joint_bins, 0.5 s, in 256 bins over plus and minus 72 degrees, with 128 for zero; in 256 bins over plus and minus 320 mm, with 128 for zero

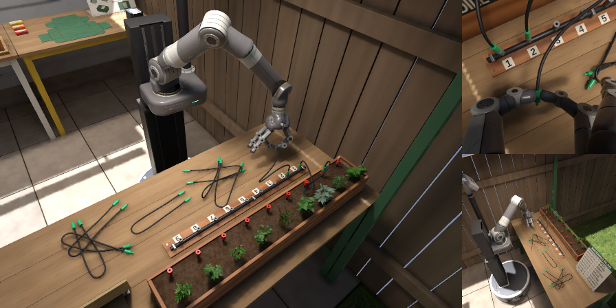R joints -18 44 35 106 132 -58 41, 519 336 912, 31 -16 -94, -39 -92 3, 5, tips 0 -17 158, 30 117 163, 0 12 160, -30 117 163. Torso joints 800. Base. Camera 1258 -405 1873, -59 39 -70, 52 85 4

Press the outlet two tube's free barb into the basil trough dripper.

88 134 110 113 98 101 162 0 128 128 128 128 128 128 128 127 128 128 128 128 128 128 128 128
